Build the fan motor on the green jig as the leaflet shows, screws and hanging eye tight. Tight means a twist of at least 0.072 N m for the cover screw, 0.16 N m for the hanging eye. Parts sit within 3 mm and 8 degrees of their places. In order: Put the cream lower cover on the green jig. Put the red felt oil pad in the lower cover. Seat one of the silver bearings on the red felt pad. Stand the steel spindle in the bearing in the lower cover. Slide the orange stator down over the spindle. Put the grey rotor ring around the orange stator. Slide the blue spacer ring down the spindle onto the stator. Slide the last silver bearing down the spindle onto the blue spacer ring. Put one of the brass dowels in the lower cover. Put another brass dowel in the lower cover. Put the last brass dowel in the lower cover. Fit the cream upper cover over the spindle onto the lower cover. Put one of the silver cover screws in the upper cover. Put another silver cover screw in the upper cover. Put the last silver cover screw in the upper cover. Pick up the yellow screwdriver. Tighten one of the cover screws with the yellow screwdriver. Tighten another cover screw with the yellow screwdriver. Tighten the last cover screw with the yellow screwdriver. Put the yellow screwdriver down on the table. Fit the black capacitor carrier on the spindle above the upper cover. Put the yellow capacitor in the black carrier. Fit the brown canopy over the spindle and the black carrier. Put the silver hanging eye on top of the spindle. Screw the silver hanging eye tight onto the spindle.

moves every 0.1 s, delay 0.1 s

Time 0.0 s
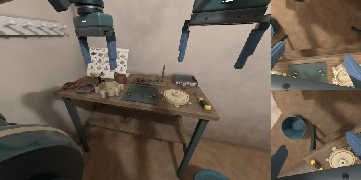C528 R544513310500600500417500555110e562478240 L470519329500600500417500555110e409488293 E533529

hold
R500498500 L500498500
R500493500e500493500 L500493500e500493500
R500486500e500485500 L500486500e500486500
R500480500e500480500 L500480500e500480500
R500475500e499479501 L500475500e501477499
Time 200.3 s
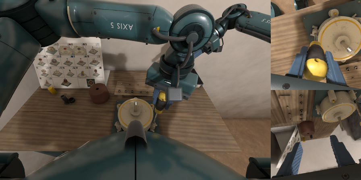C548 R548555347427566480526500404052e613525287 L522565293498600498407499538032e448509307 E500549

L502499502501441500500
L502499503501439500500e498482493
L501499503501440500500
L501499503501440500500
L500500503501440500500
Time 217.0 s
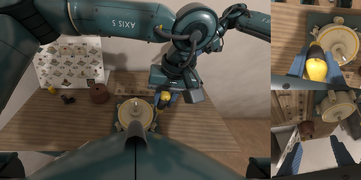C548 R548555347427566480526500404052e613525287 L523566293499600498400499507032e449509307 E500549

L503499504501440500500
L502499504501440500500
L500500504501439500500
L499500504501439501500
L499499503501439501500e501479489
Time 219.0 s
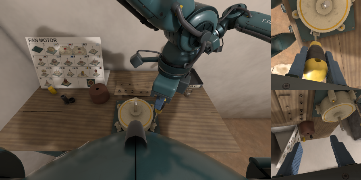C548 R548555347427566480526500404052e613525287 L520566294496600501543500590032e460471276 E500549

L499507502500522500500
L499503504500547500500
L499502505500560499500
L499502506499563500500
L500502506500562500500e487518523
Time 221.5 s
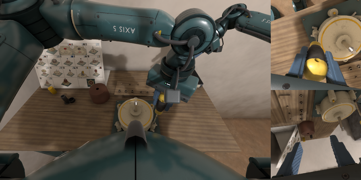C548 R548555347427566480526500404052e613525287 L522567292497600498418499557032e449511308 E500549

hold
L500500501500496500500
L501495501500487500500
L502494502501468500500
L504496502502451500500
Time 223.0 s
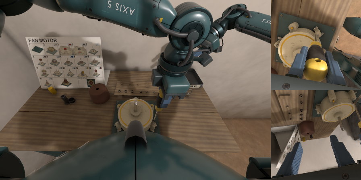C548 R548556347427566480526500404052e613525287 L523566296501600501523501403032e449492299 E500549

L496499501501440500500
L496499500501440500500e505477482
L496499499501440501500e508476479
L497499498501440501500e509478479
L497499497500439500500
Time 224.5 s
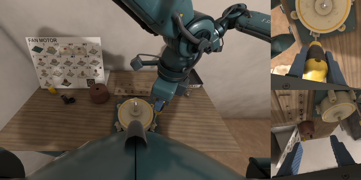C548 R548555347427566480526500404052e613525287 L520568294497600502567501574032e460472278 E500549

L499502506500561500500
L500502506500562500500
L501502506501562500500
L501502505501562500500
L502503505502562500500
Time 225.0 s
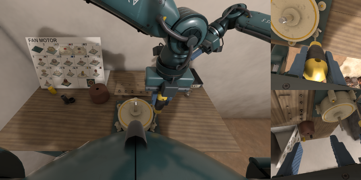C548 R548555347427566480526500404052e613525287 L522568296500600500596500472032e451483292 E500549

L502503505502562500500e495518516
L502503504502562500500
L502503503503562499500
L502503503503562499500
L502504502503562499500
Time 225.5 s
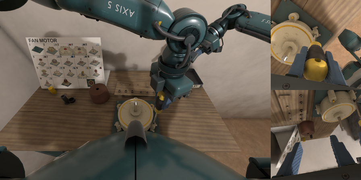C548 R548556347427566480526500404052e613525288 L523568295501600497516497401032e449495301 E500549

L502504502503561499500e501516508
L502504501503562498500e501514507
L501504500502563498500e500515507
L500504500502562498500e500516507
L500504500502562498500e499516507
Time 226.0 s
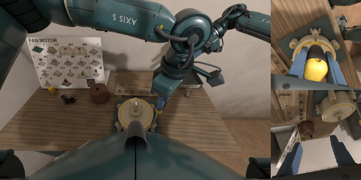C548 R548555347427566480526500404052e613525288 L524568294499600496425497434032e449502305 E500549

L499505499501562497500e499515506
L498505499501562497500
L497505500500562498500
L497505500500558498500
L498505501500537499500
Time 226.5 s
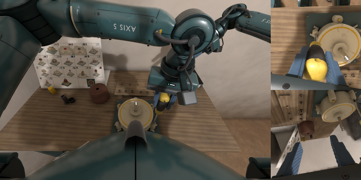C548 R548555347427566480526500404052e613525287 L523567292497600498412499547032e449511308 E500549

hold
L500505501
hold
L500504501
L500500501501495500500
L501495501501487500500
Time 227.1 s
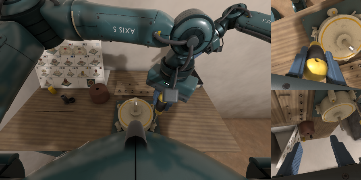C548 R548555347427566480526500404052e613525287 L522567292497600498418499557032e449512308 E500549

L502494501501468500500e499487496
L504496502502450500500e499484495
L504499502502442500500e500483494
L503499503501440500500
L502500504501439500500
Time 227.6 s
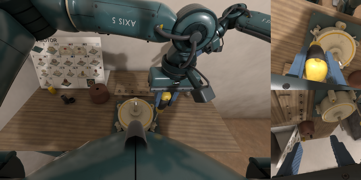C548 R548555347427566480526500404052e613525287 L524566293499600498401499486032e449506306 E500549

L501500504501439500500
L501499504501440500500
L500499504501440500500e500481490
L499499504501439500500e501479489
L498499503501439500500e501479488
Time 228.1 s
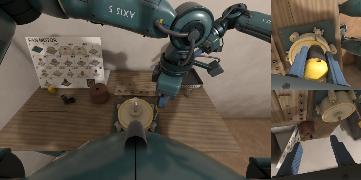C548 R548555347427566480526500404052e613525287 L524566295502600500468500405032e448498302 E500549

L497499502501439500500
L497500502501440501500
L497500501501440501500
L496499500501439500500e506477482
L496499499501439500500e507476479
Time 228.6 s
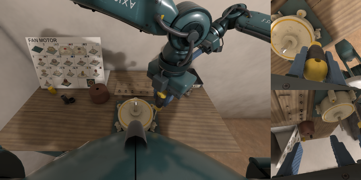C548 R548556347427566480526500404052e613525287 L522566297501600503578501437032e450485294 E500549

L496499498500440500500e509478479
L497500497500440500500
L498499497501440500500
L499499496501440501500
L500499495500439501500
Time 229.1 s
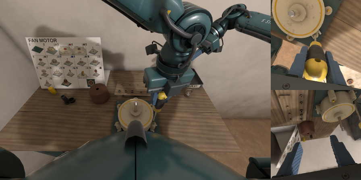C548 R548556347427566480526500404052e613525287 L520566295498600503592501540032e456474282 E500549

L500499496500439500500
L500500496500444500500e511492483
L500505497500465500500e506499494
L500509500500490500500e503504503
L500507502500522500500
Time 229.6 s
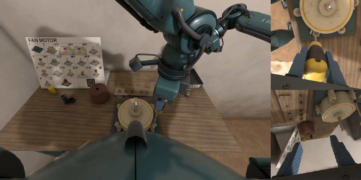C548 R548555347427566480526500404052e613525287 L520567294497600501539500592032e461470275 E500549

L499503504500546500500
L499502505500557500500
L499502506500560500500
L500502506500561500500
L501502506501561500500
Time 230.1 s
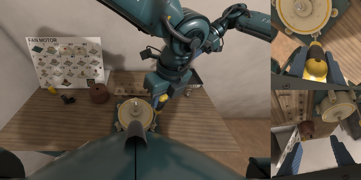C548 R548555347427566480526500404052e613525287 L521568295499600501598501520032e454479288 E500549

L501502505501561500500
L501503505502560500500
L502503505502561500500e495518515
L502503505502561500500
L503503504503561500500
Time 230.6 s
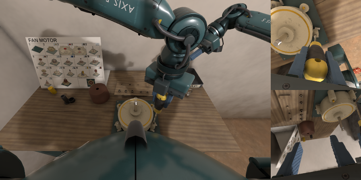C548 R548555347427566480526500404052e613525288 L523568296501600499563498422032e449490298 E500549

L503503503503560499500
L502504502503560499500
L502504502503561498500e500516509
L501504501502561498500e500514507
L501504501502561498500
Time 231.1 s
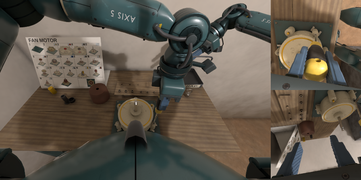C548 R548555347427566480526500404052e613525288 L524568294500600496460497408032e449500304 E500549

L501504500502561498500
L500504500502557498500
L500504501502536498500
L500504502502515498500
L501504503
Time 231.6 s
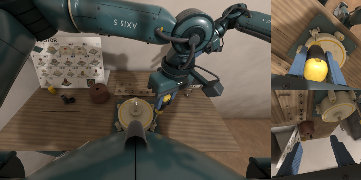C548 R548555347427566480526500404052e613525287 L524568293499600496408497461032e449506307 E500549

hold
L501505503502504499500
L500505501502525498500e499502501
L499505500501544498500
L499505501501535498500
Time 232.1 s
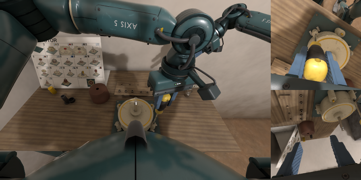C548 R548555347427566480526500404052e613525288 L523568293498600496400497492032e450508307 E500549

L500505502501515498500
hold
hold
L499505501501525498500
L498505500501546498500
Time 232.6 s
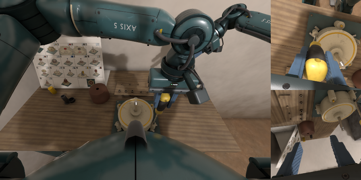C548 R548555347427566480526500404052e613525288 L523568293498600496400498508032e449509307 E500549

L498506500501537499500
L500506501500516499500
hold
hold
L500504501501497499500
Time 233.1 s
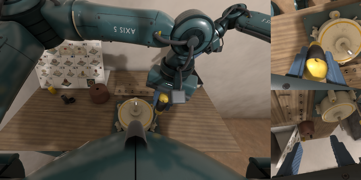C548 R548555347427566480526500404052e613525287 L523568293497600497412499547032e449512308 E500549

L500499501501492499500
L500484501501492499500
L500468501501494500500
L496467500500484500500e494478493
L491477499500470500500
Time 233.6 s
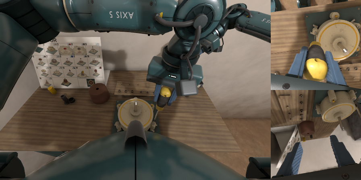C548 R548555347427566480526500404052e613525287 L522559293498600498407499536032e448508307 E500549

L486489500500456500500
L484496500500447501500
L484499501500443501500
L484499500500442500500e479482489
L483499500500442500500e478480487
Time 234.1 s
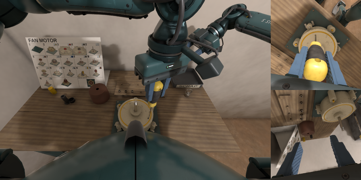C548 R548556347427566480526500404052e613525287 L514555293501600497419499441032e437497302 E500549

L483499501500442500500e480480486
L483499501500441500500e481480485
L484500501500441500500e483480483
L483499501500441501500e485480481
L483499501500442501500e487480480
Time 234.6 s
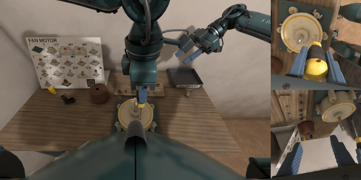C548 R548556347427566480526500404052e613525287 L505555294504600500513499401032e427486294 E500549

L483499500500442501500e488479478
L483499501501441500500e490478476
L483499501501441501500e493478475
L483499501500442501500e496479475
L483499500500442501500e498480474
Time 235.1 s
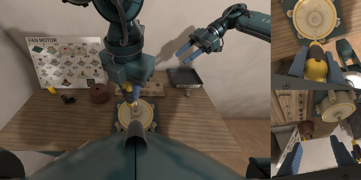C548 R548555347427566480526500404052e613525287 L496555294502600504589500454032e423477284 E500549

L483499500500442501500e500481473
L482499500500441501500e499485477
L482500501500441501500e493494488
L482500501500441501500e487503498
L482502500500443502500e486505501
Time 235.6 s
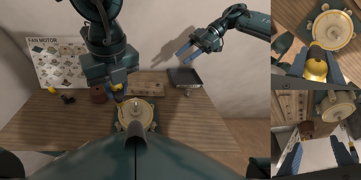C548 R548555347427566480526500404052e613525287 L486554295497600504577499564032e420470273 E500549

L484509500500450502500e492503501
L487518500500458501500
L493523500500474500500
L497522500500488500500
L499513500
